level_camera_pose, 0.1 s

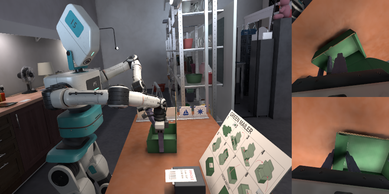R 46 524 956, 0 100 0, 14 0 99, 42. L 21 435 1079, 33 94 -12, 54 -8 84, 0. Base. Camera 552, -2 23 97, 100 8 0
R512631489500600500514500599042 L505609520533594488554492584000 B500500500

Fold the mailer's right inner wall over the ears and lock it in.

R512631489500600500514500599032 L503609511536590477562495578000
